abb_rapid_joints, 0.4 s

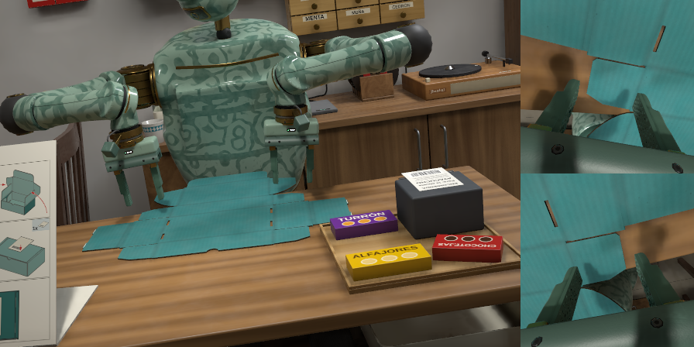R joints 105 53 -86 120 -121 108 34, 464 -205 886, -1 8 -100, -4 -100 -8, 60. L joints 116 36 -98 113 -110 96 44, 476 114 890, 0 -9 -100, -4 -100 9, 60. Torso joints 197. Base. Camera 1850 63 1300, -96 -1 -28, 3 99 -13
T_ROB_R: MoveAbsJ [104.9,53.2,-85.8,119.5,-120.6,108.4,34.1], vmax, fine, tool0;
T_ROB_R: g_MoveTo 59.7;
T_ROB_L: MoveAbsJ [115.8,36.3,-98.2,113.0,-110.4,96.1,44.1], vmax, fine, tool0;
T_ROB_L: g_MoveTo 60.2;
Set_torso [196.8];
Set_base [0.0,0.0,0.0];

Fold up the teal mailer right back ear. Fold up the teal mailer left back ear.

T_ROB_R: MoveAbsJ [100.6,52.6,-87.0,119.9,-123.3,104.6,36.7], vmax, fine, tool0;
T_ROB_L: MoveAbsJ [111.8,35.4,-99.8,112.8,-113.6,92.8,46.4], vmax, fine, tool0;
Set_base [0.0,0.1,0.0];
